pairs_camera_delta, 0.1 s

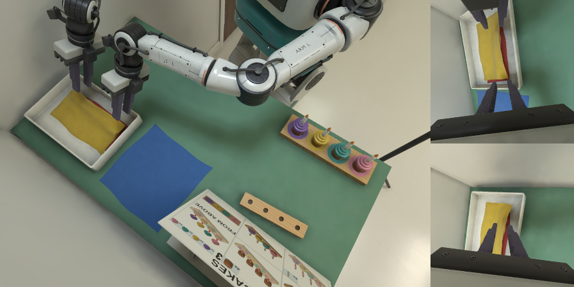R -423 -187 841, -36 57 74, 53 -53 66, 30. L -285 -95 806, -35 57 74, 52 -54 66, 30. Base. Camera 1590, 0 -37 -93

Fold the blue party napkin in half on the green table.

R: position x=+28 y=+0 z=-23 rotation rx=+3.7 ry=+3.2 rz=-0.4 | L: position x=+27 y=+1 z=-24 rotation rx=+3.6 ry=+3.1 rz=-0.4 | base forward=+0 left=+0 turn_left=+0.0
